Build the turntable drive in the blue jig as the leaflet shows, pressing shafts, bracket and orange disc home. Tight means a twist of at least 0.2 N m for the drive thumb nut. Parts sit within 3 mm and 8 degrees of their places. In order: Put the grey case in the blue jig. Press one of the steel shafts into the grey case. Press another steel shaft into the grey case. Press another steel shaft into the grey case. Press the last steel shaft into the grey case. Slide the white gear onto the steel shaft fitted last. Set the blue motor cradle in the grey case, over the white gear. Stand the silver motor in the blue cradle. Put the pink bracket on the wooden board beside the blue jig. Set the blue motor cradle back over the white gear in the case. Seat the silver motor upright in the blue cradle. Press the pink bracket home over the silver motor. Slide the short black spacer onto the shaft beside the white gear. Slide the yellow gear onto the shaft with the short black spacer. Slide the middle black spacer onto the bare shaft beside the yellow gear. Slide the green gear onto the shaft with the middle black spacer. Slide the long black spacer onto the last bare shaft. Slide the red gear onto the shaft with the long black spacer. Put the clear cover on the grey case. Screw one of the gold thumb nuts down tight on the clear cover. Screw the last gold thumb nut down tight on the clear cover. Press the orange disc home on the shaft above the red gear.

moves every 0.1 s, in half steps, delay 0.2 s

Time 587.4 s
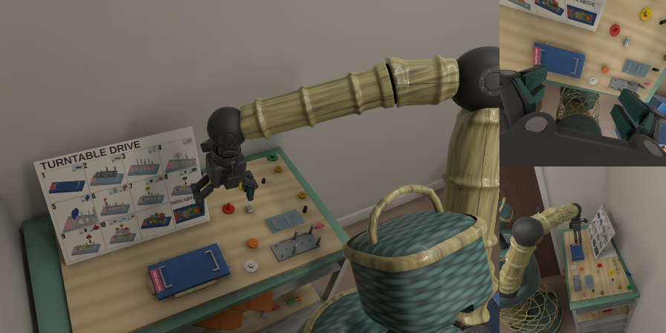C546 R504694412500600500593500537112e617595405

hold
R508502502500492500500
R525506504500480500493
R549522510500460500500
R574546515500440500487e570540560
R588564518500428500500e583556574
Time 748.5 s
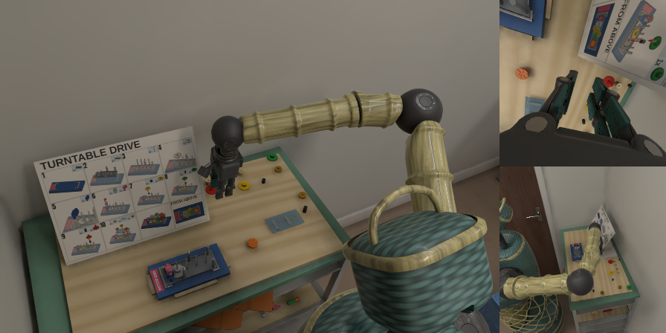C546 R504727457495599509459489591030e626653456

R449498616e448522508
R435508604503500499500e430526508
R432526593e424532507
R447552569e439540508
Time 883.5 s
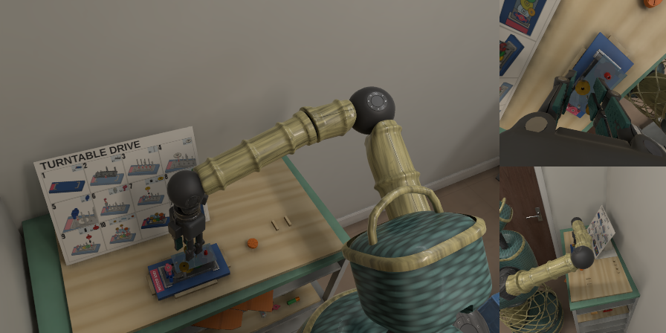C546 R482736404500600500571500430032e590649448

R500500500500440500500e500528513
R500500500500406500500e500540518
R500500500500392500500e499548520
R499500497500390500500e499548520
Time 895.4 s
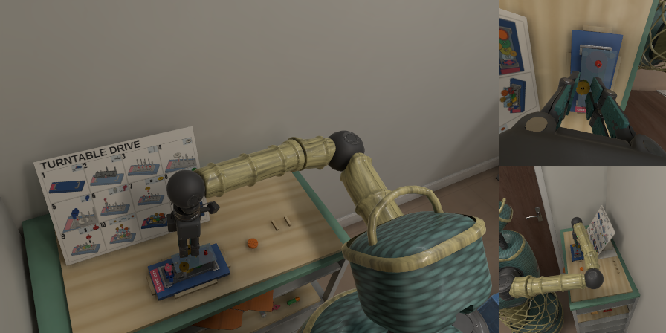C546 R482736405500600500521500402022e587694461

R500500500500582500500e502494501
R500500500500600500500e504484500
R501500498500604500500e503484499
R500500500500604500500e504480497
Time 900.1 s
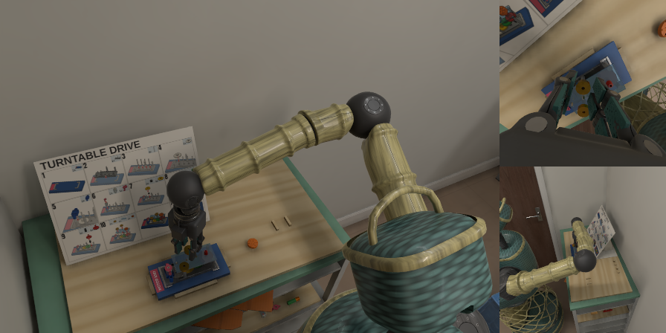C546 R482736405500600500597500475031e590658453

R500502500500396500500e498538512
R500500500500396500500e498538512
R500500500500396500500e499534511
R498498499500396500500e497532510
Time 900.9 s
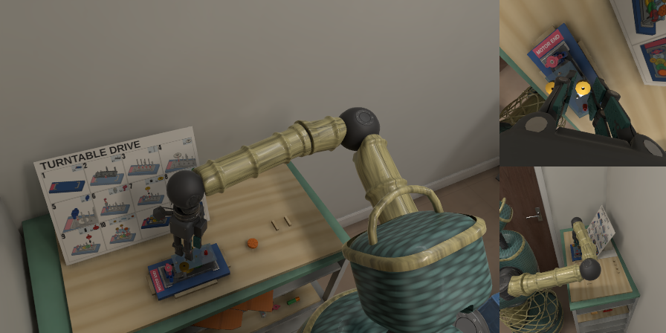C546 R482736405500600500525500597031e590673458

R501502498500396500500e496532507
R500500500500396500500e499526506
R500500500500396500500e497526505
R500500500500396500500e500524504
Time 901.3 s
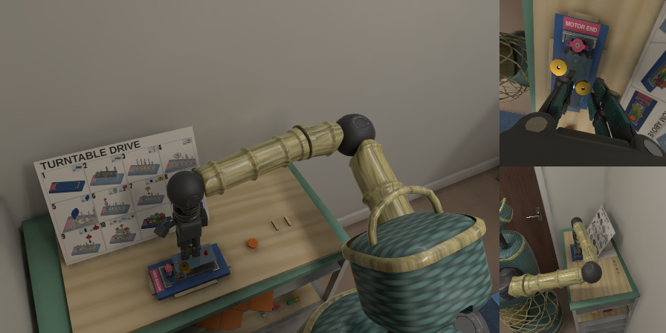C546 R482736404500600500442500582031e589680459

R498500499500396500500e500522504
R500500500500396500500e500522504
R500498500500394500500e500522504
R500500500500394500500e498524504
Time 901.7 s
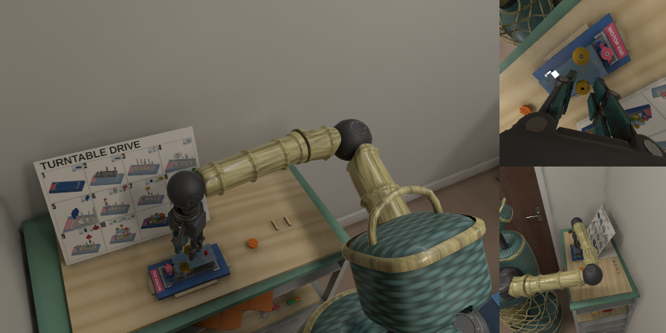C546 R482736405500600500404500527031e588685460

R500500500500396500500e496524503
R500500500500396500500e496524503
R499500497499396502500e501518503
R501500498499396502500e499518502
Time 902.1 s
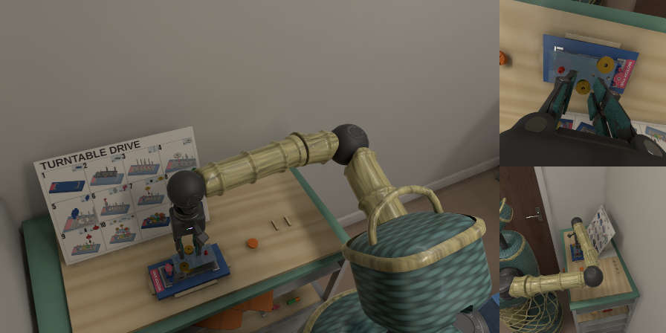C546 R483736405501600500417500444031e588690461

R500500500502394501500e499516502
R500500500502396501500e497516501
R498500499500396500500e497518501
R500498500500412500500e496514500
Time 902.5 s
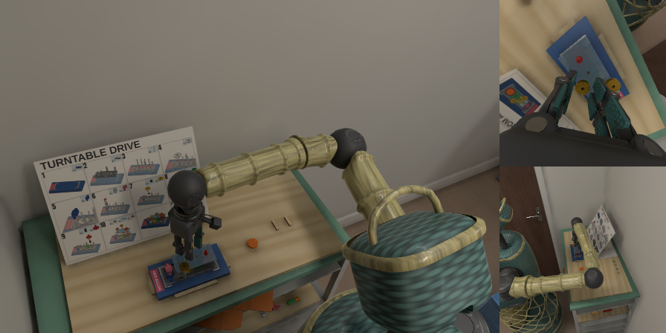C546 R483736405500600500471500404031e587693461

R500500500500450500500
hold
hold
R500500500500500500482
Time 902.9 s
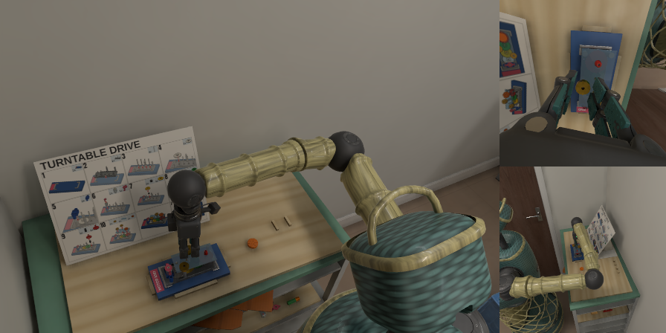C546 R483736405500600500522500402031e587695461

hold
hold
hold
R500500500500504500500
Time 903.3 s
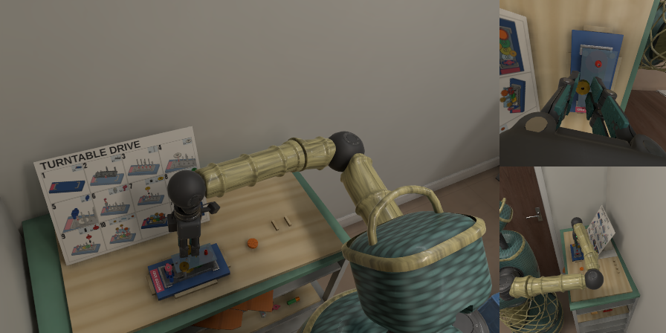C546 R483736405500600500522500402022e587695461

R500500500500536500500e498498499
R500500500500578500500e501488498
R500500500500600500500e501484498
R500500500500604500500e501484498
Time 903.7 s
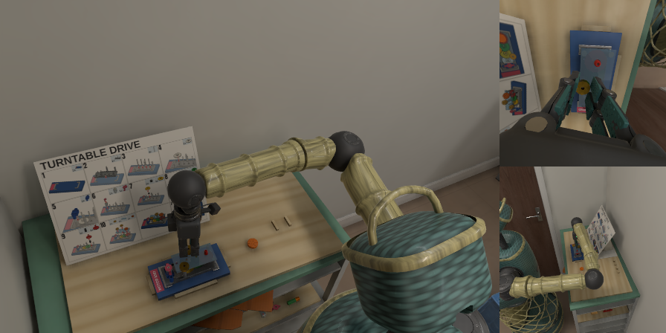C546 R483736405500600500494500400022e587694461

R500500500500606500500e501482498
R500500500500608500500e499482497
R500500500498606499500e499482497
R498500499498606499500e504476497
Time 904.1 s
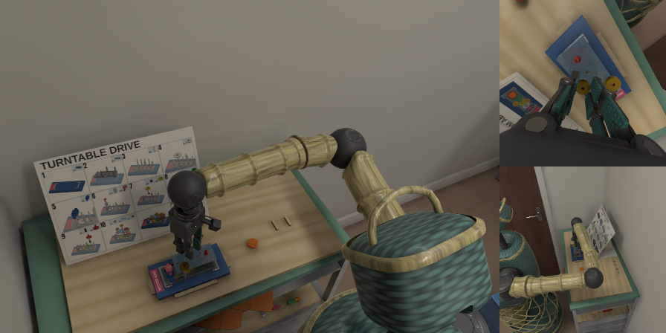C546 R483736405500600500432500427022e588691461

R499500497500606500500e502476496
R501500498500606500500e504478497
R500500500500606500500e504476497
R500500500500606500500e502478496
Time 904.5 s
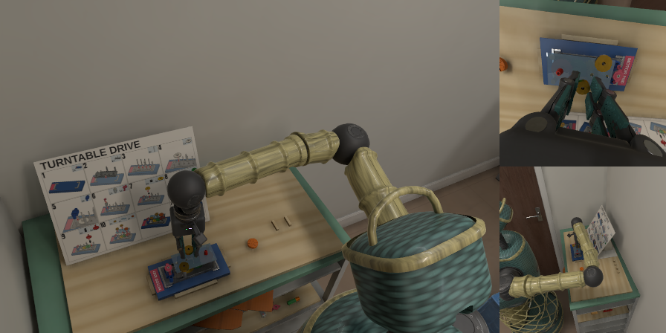C546 R483736404500600500400500506022e589686460

R500500500498606499500e500478496
R500500500498606499500e498476495
R498500499500606500500e503472495
R498500499500606500500e501472494
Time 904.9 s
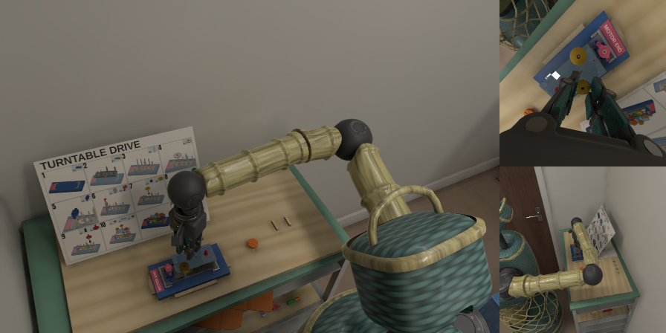C546 R483736405500600500427500568022e589681459

R498500499500606500500e501474494
R500500500498606499500e501472494
R500500500498606499500e502470492
R500500500500606500500e502470492
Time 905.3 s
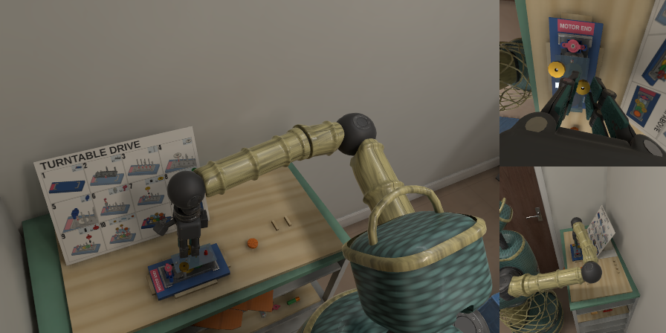C546 R482736404500600500496500600022e589674458

R498500499500606500500e500470491
R498500499500606500500e501464489
R498500499500606500500e501466489
R500502500500606500500e501466489
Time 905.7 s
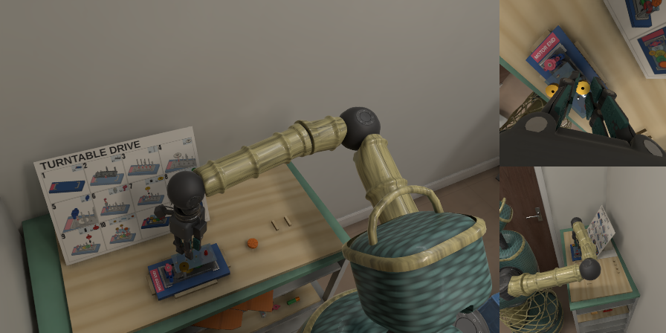C546 R482736404500600500568500573022e590667456

R500502500500606500500e502464488
R500502500500606500500e501462485
R498502499500606500500e500462484
R498502499500604500500e500460484
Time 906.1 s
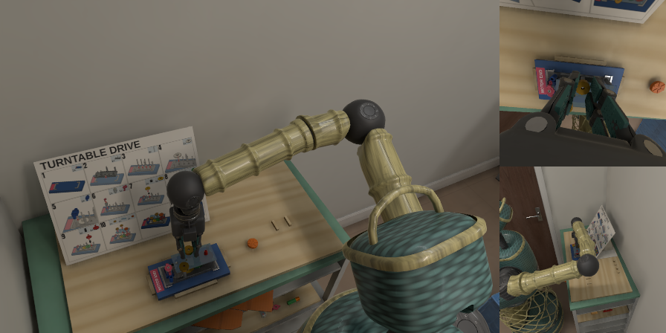C546 R482736404500600500600500494022e590659453

R498502499500572500500
R498502499500532500500
R500500500500498500500
hold
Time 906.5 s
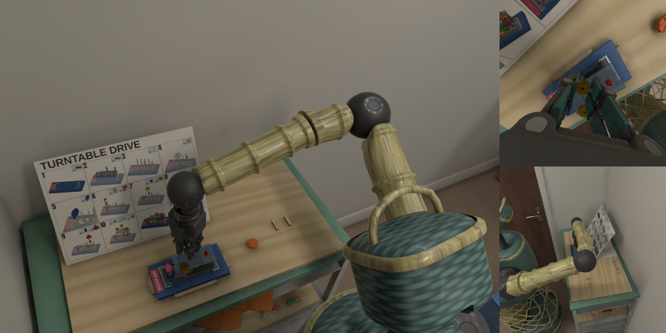C546 R482736404500600500585500447022e590653451

hold
hold
hold
R500500500500514500500e498498499
R500500500500528500500
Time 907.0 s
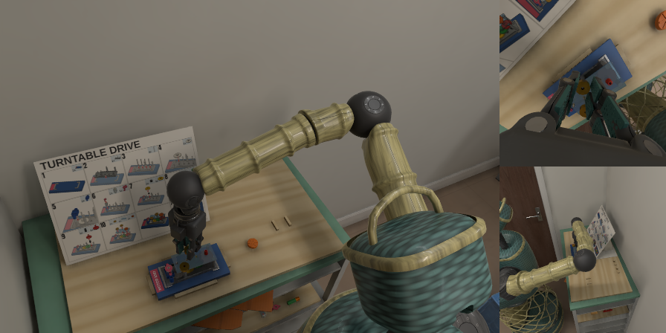C546 R482736404500600500586500449022e590653451

R500500500500524500500
hold
hold
R500500500500504500510
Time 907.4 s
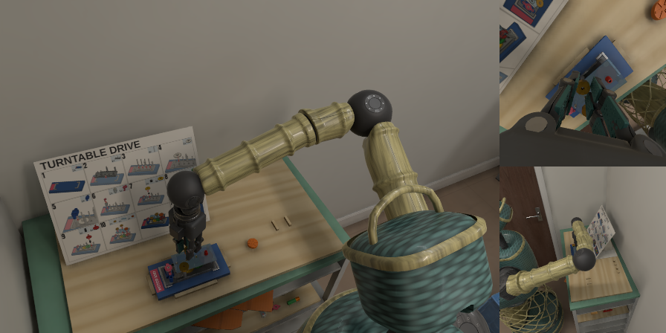C546 R482736404500600500579500439022e590652450

hold
hold
hold
R500498500
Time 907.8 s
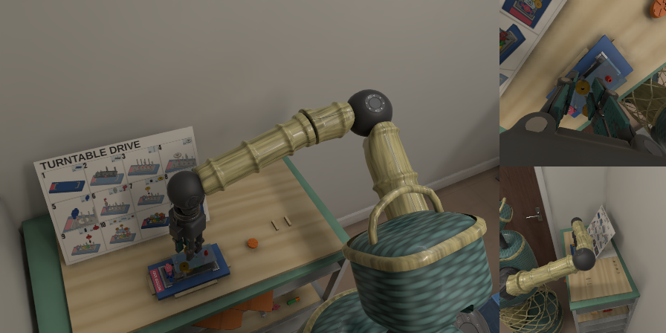C546 R482736404500600500579500438032e590652450

R508484498500502500500e510492498
R523470494500506500500e525486500
R560474489500514500500e553478503
R592490486500522500500e579474506
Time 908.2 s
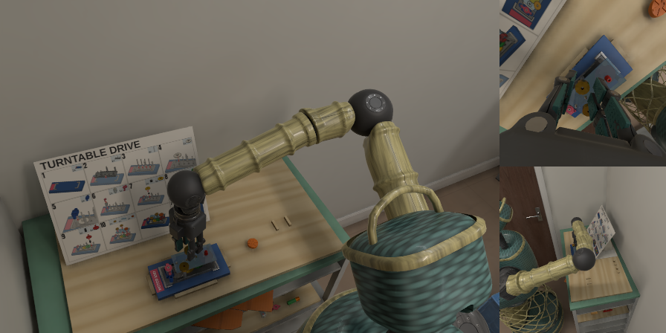C546 R484734404500600500578500437032e593650450

R609498490500528500500e594476507
R612500503500530500506e604482506
R603500528499530497500e609478499
R594502553499532497511e607450478
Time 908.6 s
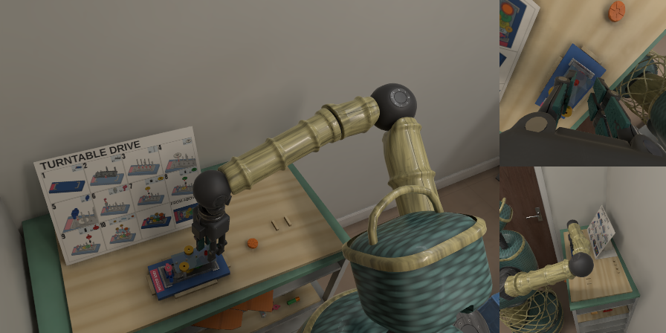C546 R503732402499600500566501425032e612645451

R581504573498530499500e598442466
R568512580500528500505e585454468
R549540565501520498500e545468476
R527564542501512498506e501470480
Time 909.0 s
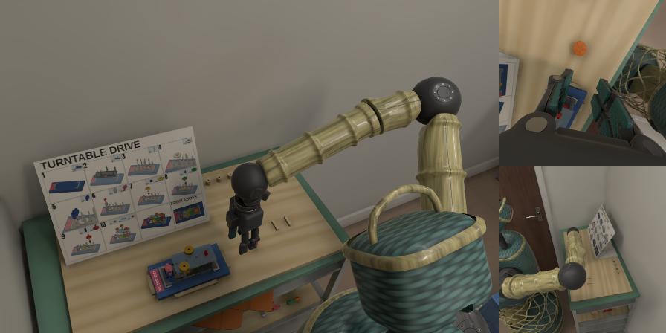C546 R522733414499600500548500412048e633636446

R511564517501506498500e475472484
R503550504e469476486
R501530498e478486490
R500512500e491494495
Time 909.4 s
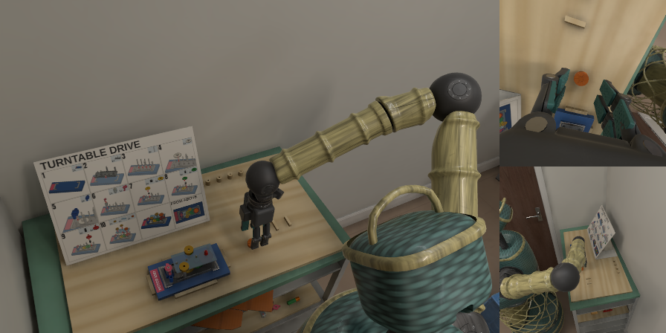C546 R528745422500600500540500408056e631630443

R500500500
hold
hold
hold
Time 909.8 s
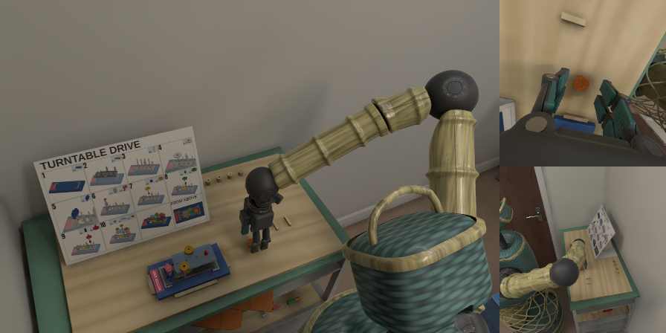C546 R528747422500600500540500408056e630630442

R498500499
R497500496
hold
hold
hold
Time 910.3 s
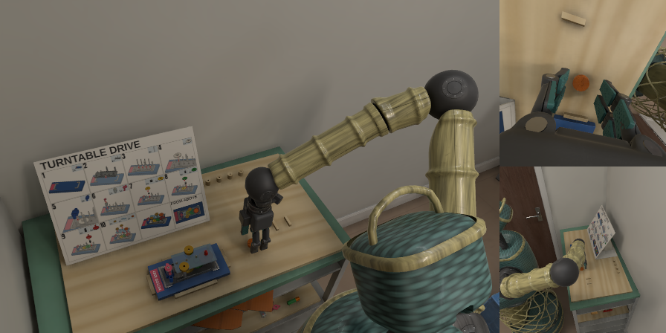C546 R527747421500600500540500408056e629629442

R498514504500498500487e486488492
R498528508500498500484e470478484
R497528505500498500500e470476484
R499518502e478482486
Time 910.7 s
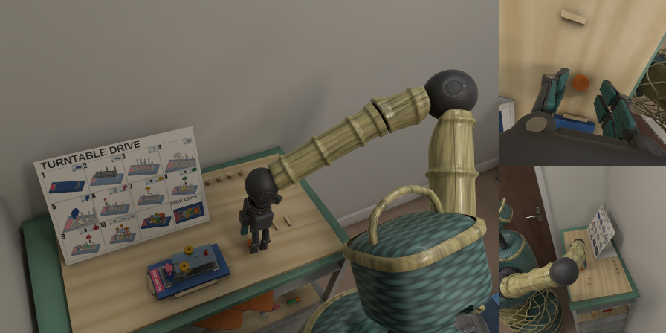C546 R527750422500600500541500409040e626627440

Re489488492
hold
R500500500
hold
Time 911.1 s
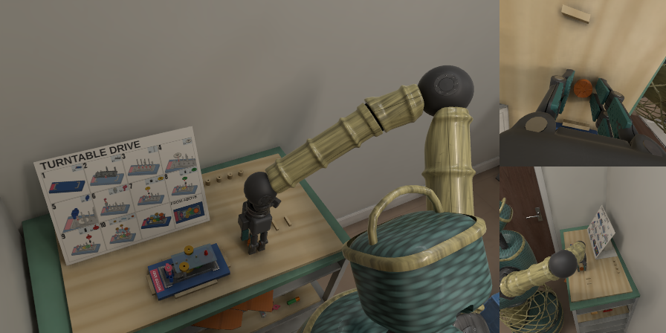C546 R527753423500600500542500409040e623624439

hold
hold
R498500499500500500487
hold
R500500500
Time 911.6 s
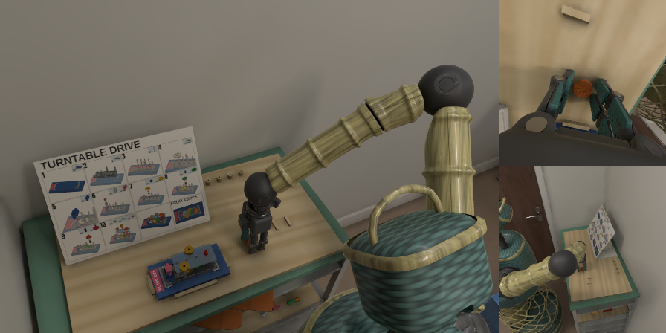C546 R527753423500600500542500409040e623625439

hold
hold
R500500500500500500497
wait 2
R493476496e494474477
R482454491e483446452
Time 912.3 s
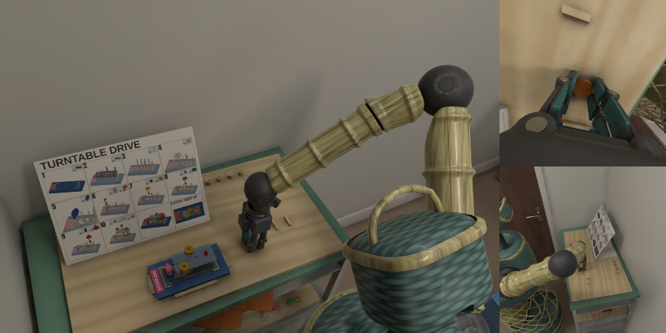C546 R527753423500600500542500409030e623625439

R454440471e442418421
R425442458e401404393
R407442450e385408372
R404440446e393426374
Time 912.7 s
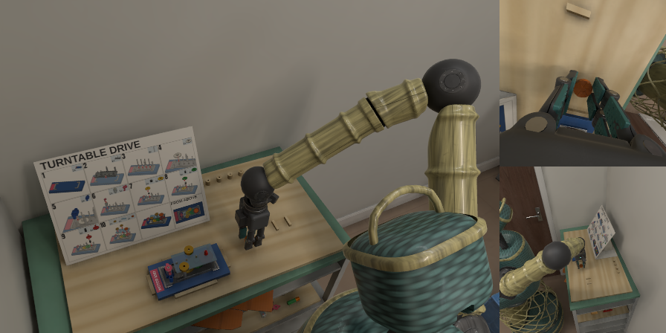C546 R518742417500600500542500409030e612609423

R406438447500498500500e418456408
R413448451e441484450
R439484465e456502481
R468516483e465510497
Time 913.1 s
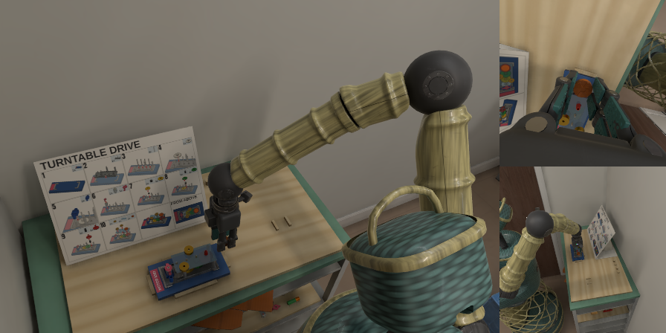C546 R500730407500600500543500410030e593598403

R489522494e479508505
Re495504504
hold
hold
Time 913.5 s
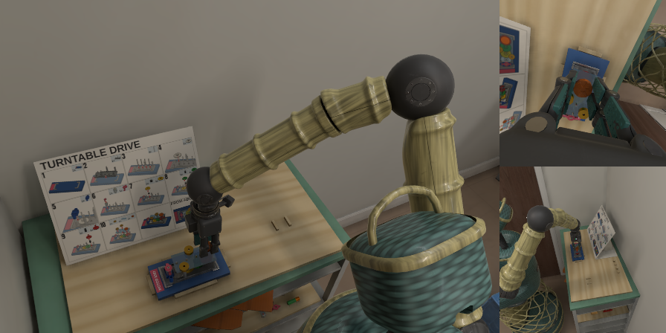C546 R494732404500600500543500410030e588599402

hold
hold
hold
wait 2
R501500498
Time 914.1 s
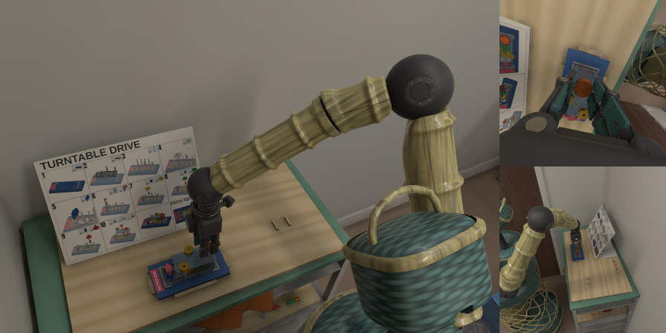C546 R494732404500600500543500410030e588600402

R500500496
R500502496
hold
R500504500
R500508500
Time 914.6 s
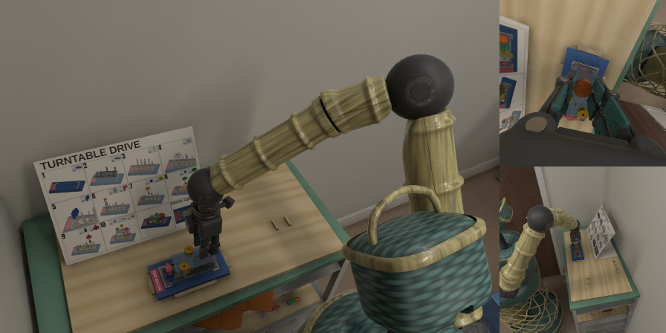C546 R494732403500600500543500410029e588599402

R500508500500498500505
hold
hold
hold
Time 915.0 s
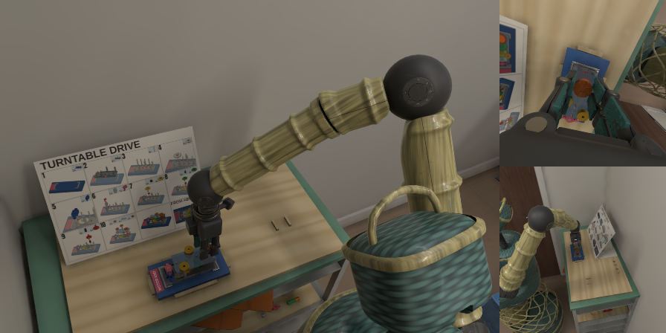C546 R494733403500600500543500410035e587600402

hold
hold
R500490500500490500500
R500480500500474500500e517506518
R500484500500456500500e523516537
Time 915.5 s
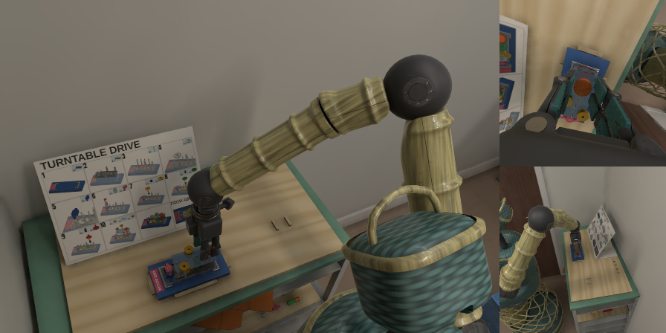C546 R494733403500600500546500411035e588600403

R500496500500440500500e520528552
R498502499500434500500
R498500499500434500500e516534551
R501500498500442500500
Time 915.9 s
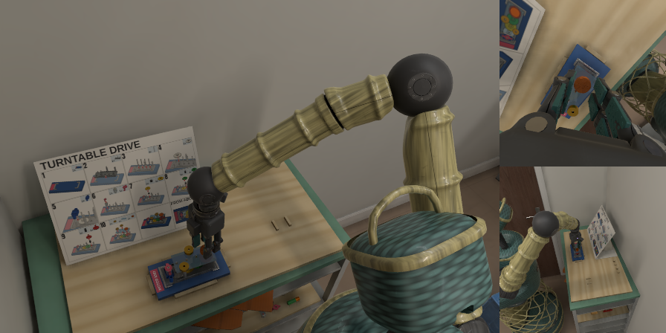C546 R494731403500600500577500436035e592605412

R500502500500454500500
R500502500500474500500
R499500497500492500488
R500498500
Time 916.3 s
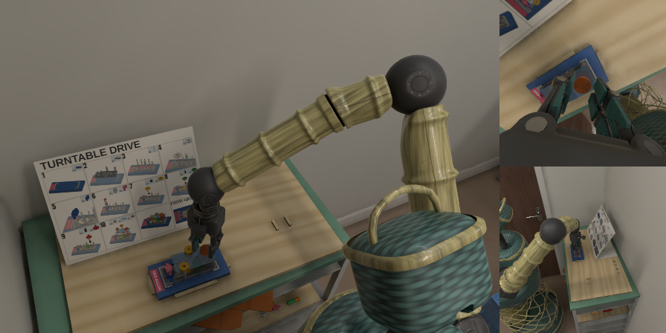C546 R494731403500600500594500466035e594609419

hold
hold
R500502500
R500518500e494510511
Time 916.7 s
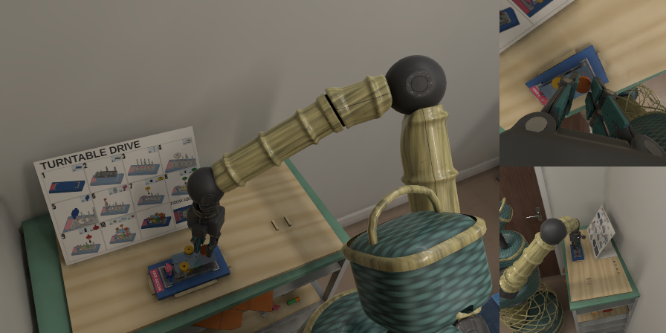C546 R494731403500600500594500466023e594609419

R500532500
R499526502
hold
hold
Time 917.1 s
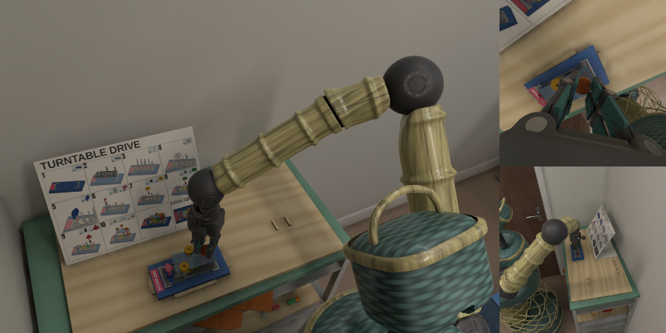C546 R494733403500600501594501466023e594610420

R494438490e524482485
R488364480e548462469
R492378482
R499452488
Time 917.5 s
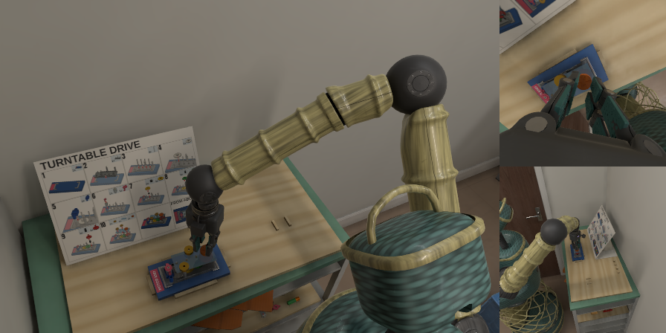C546 R492715401500600501594501466023e599607417

hold
R497502501498500499500
R501494498500500500520
R501476498
